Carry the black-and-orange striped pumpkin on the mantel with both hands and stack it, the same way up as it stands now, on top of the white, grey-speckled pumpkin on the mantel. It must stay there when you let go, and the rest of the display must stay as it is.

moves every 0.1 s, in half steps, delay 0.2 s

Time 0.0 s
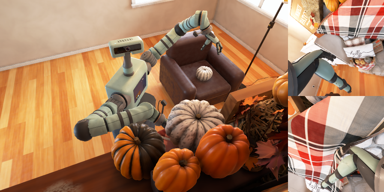C549 R542688362586545525523511403080t513490603i518589604m503590605e429669351 L593660476500600500409500542081t513510603i518411604m503411605e558661544

R497496503 L497496503
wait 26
Lt502499500i500499500
Lt523485502i501495498m500495499
Lt545460494i502481490m500484497
Lt548436477i504473482m500474491
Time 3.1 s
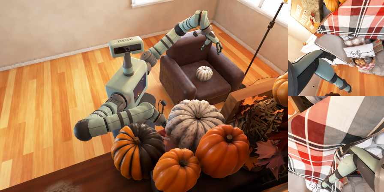C549 R542688362586545525523511403080t513490603i518589604m503590605e429669351 L593660476500600500409500542081t514509604i518411604m503410605e558661544

Lt522424462i504477482m500469483
Lt494438465m500477484
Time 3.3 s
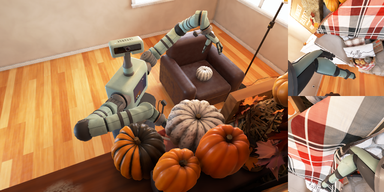C549 R542688362586545525523511403080t513490603i518589604m503590605e429669351 L593660476500600500409500542076t547488603i519400599m503400604e558661544

Li501495495m500488490
Lt485484492i500496495m500495495
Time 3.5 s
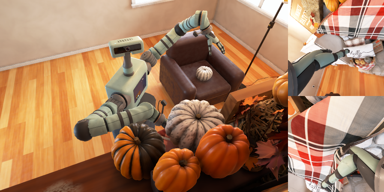C549 R542688362586545525523511403080t513490603i518589604m503590605e429669351 L593660476500600500409500542045t567440578i522385587m503380593e558661544

Lt490494498
Lt494497499
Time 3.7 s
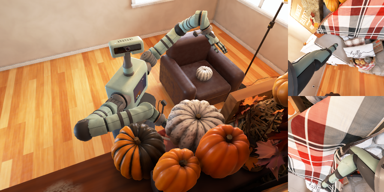C549 R542688362586545525523511403080t513490603i518589604m503590605e429669351 L593660476500600500409500542028t554418565i522382584m503373587e558661544

R497496500500496500500 L493496498498500501500i500499499
R495498497499490498500 L486496493495502504500t499499499
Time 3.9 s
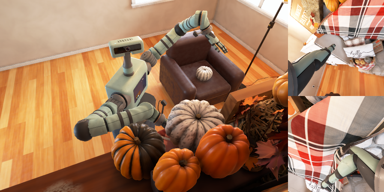C549 R542688362586545525523511403080t513490603i518589604m503590605e429669351 L593660476500600500409500542026t549414564i522380582m503372586e558661544

R488498492500482500500 L479496484492504506500
R482498489500476500500 L471494478490506506500
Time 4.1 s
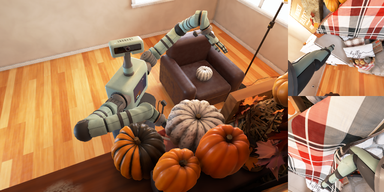C549 R542688362585545527525511404080t513490603i518589604m503590605e429669351 L593660476499600499409499542025t547413563i522379581m503372586e558661544

R476500487500470500500 L461492470487508509500
R468502488500466497500 L454492461483510514500
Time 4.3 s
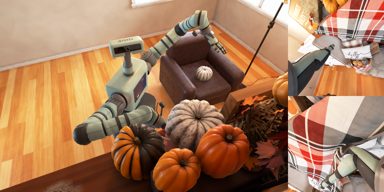C549 R540688361583545533532511406080t513490603i518589604m503590605e427674349 L590660473496600496410499544025t547413563i522379581m503372586e558661543

R457502489500466497500 L446490452479512518500
R444500493500468497500 L439490447476512521500
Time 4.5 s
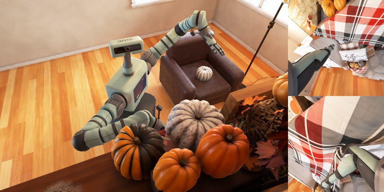C549 R538689360579544543543511410080t513490603i518589604m503590605e424682345 L586659469492599491412498547025t547413563i522379581m503372586e558660543

R431494499502474496500 L435490445476514521500
R422488504500482494500 L434490444474514519500
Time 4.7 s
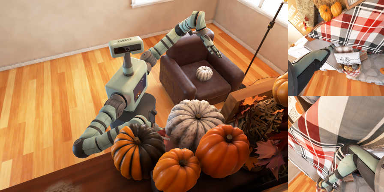C549 R532689359573543553554510417080t513490603i518589604m503590605e421694343 L580658463485597483414496551025t547413563i522379581m503372586e559660542

R416482506499490496500 L432490445473514521500
R413476506500496494500 L433490446474514522500
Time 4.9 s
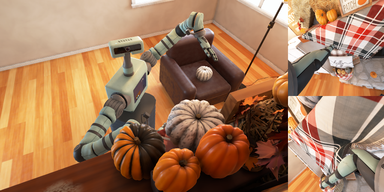C549 R524689358569541559561510422080t513490603i518589604m503590605e418706342 L572658456476594476418494556025t547413563i522379581m503372586e560660540

R410466506502502496500 L435490445474514522500
R409458504502508496500 L436492444474514522500
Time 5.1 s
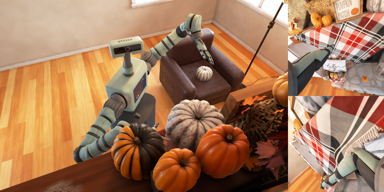C549 R515687358569540561564508423080t513490603i518589604m503590605e415715344 L565657449468589468421494561025t547413563i522379581m503372586e561661538

R410450503500512494500 L436492444474514522500
R412444499500514494500 L436492444473514521500
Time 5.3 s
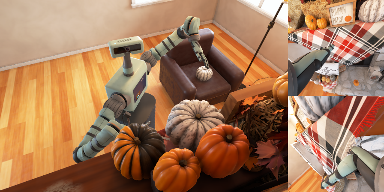C549 R505683358571538560562507422080t513490603i518589604m503590605e412721346 L557656443459583462425493566025t547413563i522379581m503372586e562662536

R414440494502518493500 L436492444473514521500
R416436490502522493500 L439492444474514522500
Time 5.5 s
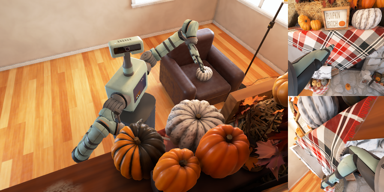C549 R496678358574536556559506419080t513490603i518589604m503590605e409723348 L550655436451576457429494570025t547413563i522379581m503372586e564663533

R420432486500522494500 L439492444474512522500
R425428483499524493500 L438494445474512522500
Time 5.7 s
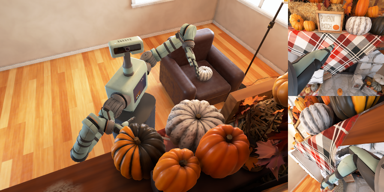C549 R486671356579533551553505415080t513490603i518589604m503590605e407723349 L543654429443567453434496575025t547413563i522379581m503372586e566665529

R430428476499524493500 L438492445474514519500
R434426469501524492500 L438492443474514519500e515526440
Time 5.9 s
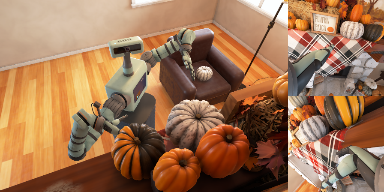C549 R478664354584531544545504411080t513490603i518589604m503590605e405721350 L536653422435558450437498578025t547413563i522379581m503372586e568667525

R442428463499524493500 L437494441474514522500
R448430455499522493500 L437494441474514522500
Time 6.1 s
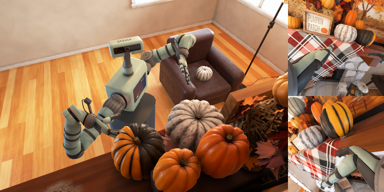C549 R470657350589528537537503407080t513490603i518589604m503590605e403717351 L529652416429548449442501581025t547413563i522379581m503372586e569669519

R455436447499518493500 L437494441474514522500
R461440442499516493500 L435494439474512522500
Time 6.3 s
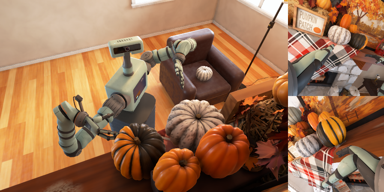C549 R463649345592526529530502404080t513490603i518589604m503590605e402712351 L521651409423537449446504584025t547413563i522379581m503372586e570672512

R468446435498510494500 L435494439474512522500
R475452427498506494500 L434492441474514522500
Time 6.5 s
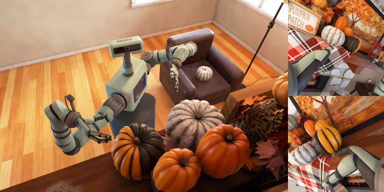C549 R458643338594524524524501403080t513490603i518589604m503590605e401707352 L514650402417526450450508586025t547413563i522379581m503372586e571674504

R481458419499500496500 L435494439474514522500
R489462413499494496500 L437494438474512522500
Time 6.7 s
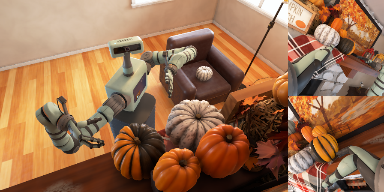C549 R455638330595522521522500402080t513490603i518589604m503590605e401703352 L506650395413514452454513588025t547413563i522379581m503372586e569676496

R495468417500490497500 L445494444476510521500
R500474429499488498500 L455494454480508517500
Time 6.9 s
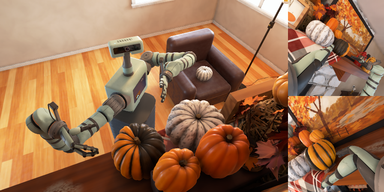C549 R453634321595521523523499403080t513490603i518589604m503590605e403699351 L499649388410503457458518589025t547413563i522379581m503372586e567680486

R503480448499488498500 L467496468485506513500
R506484466500492500500 L476496481489504509500
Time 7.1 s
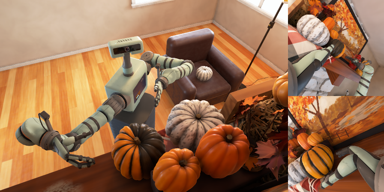C549 R452631312594520528528499404080t513490603i518589604m503590605e406693351 L493648382408493461460522589025t547413563i522379581m503372586e563689475

R505488485500496500500 L486496493494502505500
hold
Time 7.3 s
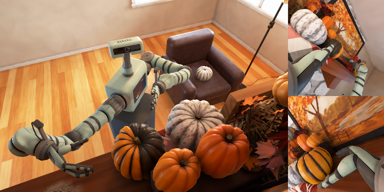C549 R452630306593519532533499406080t513490603i518589604m503590605e409688350 L489648378408487463461525589025t547413563i522379581m503372586e559694469

L498498504
hold
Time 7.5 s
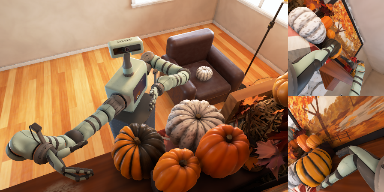C549 R452630304592519533534499406080t513490603i518589604m503590605e412685350 L488648377408486464462526589025t547413563i522379581m503372586e557697466

hold
hold
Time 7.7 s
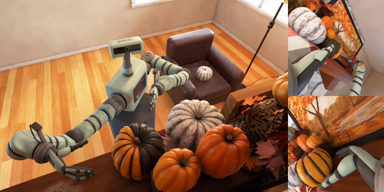C549 R452629305592519533534499406080t513490603i518589604m503590605e412685350 L488648378408485464461526589025t547413563i522379581m503372586e557697466

R500496503 L500496503
R500494506 L500494506
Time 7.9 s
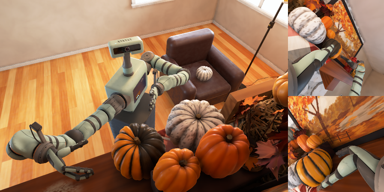C549 R452629305592519533534499406080t513490603i518589604m503590605e412685350 L488648377408486464461526589025t547413563i522379581m503372586e557697465

R501494507
hold
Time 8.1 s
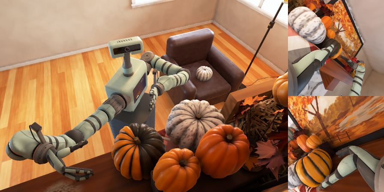C549 R452629304592519533534499406080t513490603i518589604m503590605e412685350 L488647377408486464461526589025t547413563i522379581m503372586e557697465

L500496506
hold
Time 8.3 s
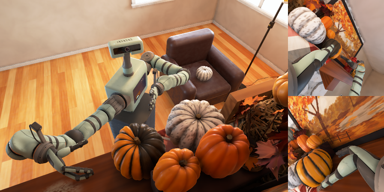C549 R452629305592519533534499406080t513490603i518589604m503590605e412685350 L488647377408486464461526589025t547413563i522379581m503372586e557697465

Rt514506501i501508496m500510498
Rt515510501
Rt513523502i501508496m500509498
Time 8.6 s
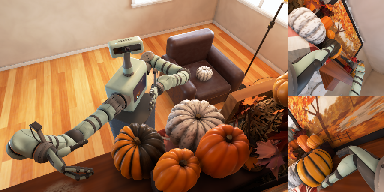C549 R452629305592519533534499406080t513490603i518589604m503590605e412685350 L488647378408486464461526589025t547413563i522379581m503372586e557697466

Rt508527501i501507497m500504499
R500496506t505529498
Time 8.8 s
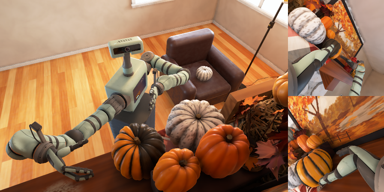C549 R452629305592519533534499406080t523494604i518593603m503597604e412685350 L488647378408486464461526589025t547413563i522379581m503372586e557697466

Rt504529494
Rt503528490
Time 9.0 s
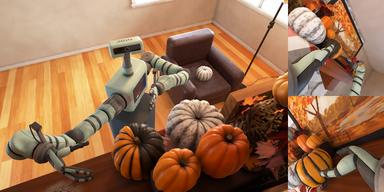C549 R452629305592519533534499406076t528509606i519595602m503600603e412685350 L488647378408486464461526589025t547413563i522379581m503372586e557697466

Rt502526487i500502499
Rt500524484
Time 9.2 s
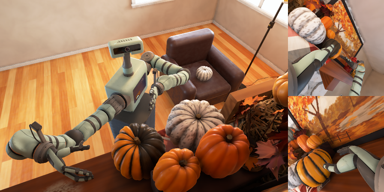C549 R452629305592519533534499406060t531527604i519598600m503601603e412685350 L488647378408486464461526589025t547413563i522379581m503372586e557697466

Rt499522482
Rt498518482
